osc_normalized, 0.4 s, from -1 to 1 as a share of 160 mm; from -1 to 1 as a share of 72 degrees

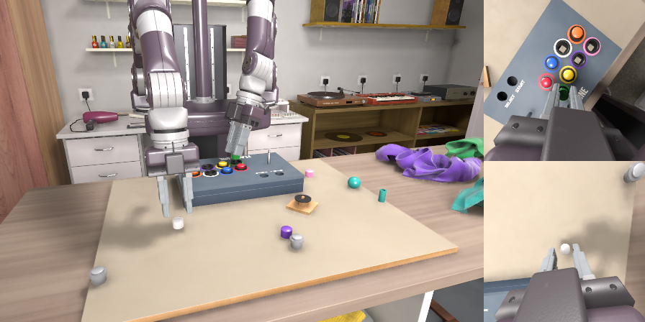R 582 -163 59, 14 1 -99, 5 -100 0, 33. L 374 9 98, 15 -32 -93, -90 -43 0, 20. Base. Camera 1133 -192 353, -90 26 -34, 28 96 0

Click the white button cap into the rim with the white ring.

[-0.005, -0.003, -0.065, 0.000, 0.000, 0.000, 0.29, -0.007, 0.007, -0.033, 0.000, 0.000, 0.000, 1.00, 0.000, 0.000, 0.000]
